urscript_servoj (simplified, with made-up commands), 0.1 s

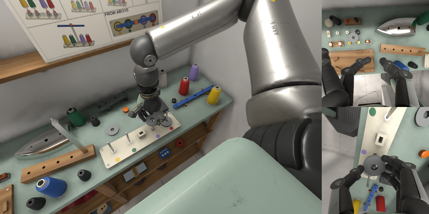R joints 115 40 -119 125 -70 9 150, 428 -194 107, -1 -2 -100, 93 37 -1, 50, tips 0 -37 145, 23 22 147, 0 31 147, -23 20 147. L joints 142 69 -131 123 -75 7 -137, 490 359 213, 30 -4 -95, -14 -99 0, 20, tips 0 19 145, 23 -102 129, 0 -18 147, -23 -102 129. Torso joints 689. Base. Camera 118 -40 610, 53 -34 -78, -54 -84 0
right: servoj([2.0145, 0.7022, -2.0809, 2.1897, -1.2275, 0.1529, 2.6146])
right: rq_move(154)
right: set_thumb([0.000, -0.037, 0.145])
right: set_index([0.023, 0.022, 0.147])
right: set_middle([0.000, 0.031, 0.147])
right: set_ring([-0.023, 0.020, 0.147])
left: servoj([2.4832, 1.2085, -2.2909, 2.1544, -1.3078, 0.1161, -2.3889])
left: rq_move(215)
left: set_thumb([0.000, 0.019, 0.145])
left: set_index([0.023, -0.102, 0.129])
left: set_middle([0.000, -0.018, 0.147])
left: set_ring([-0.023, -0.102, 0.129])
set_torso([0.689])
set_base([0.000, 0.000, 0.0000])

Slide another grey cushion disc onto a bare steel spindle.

right: servoj([1.9601, 0.6969, -2.0996, 2.1757, -1.2027, 0.0930, 2.6049])
right: rq_move(184)
right: set_thumb([0.000, -0.026, 0.143])
right: set_index([0.023, 0.016, 0.145])
right: set_middle([0.000, 0.027, 0.146])
right: set_ring([-0.023, 0.013, 0.145])
left: set_middle([0.000, -0.018, 0.146])
left: set_ring([-0.023, -0.102, 0.130])
set_base([0.000, 0.000, 0.0001])
